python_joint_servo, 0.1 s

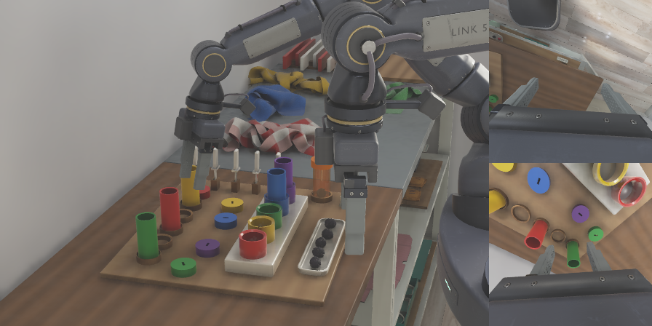R joints -8 47 0 67 -18 58 -16, 630 -136 159, 18 11 -98, -52 85 0, 56. L joints 10 -1 -3 91 -20 85 -12, 361 381 325, 0 0 -100, 0 100 0, 110. Torso joints 586. Base. Camera 415 1267 758, 8 -92 -37, -100 -7 -2
right.servo_j([-0.145, 0.826, 0.006, 1.171, -0.307, 1.012, -0.283])
right.gripper.move(0.056)
left.servo_j([0.174, -0.017, -0.050, 1.597, -0.343, 1.486, -0.207])
left.gripper.move(0.110)
torso.move(0.586)
base.move(0.000, 0.000, 0.000)

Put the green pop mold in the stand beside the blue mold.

right.servo_j([-0.164, 1.002, 0.023, 0.898, -0.298, 1.086, -0.305])
base.move(0.000, 0.000, 0.001)
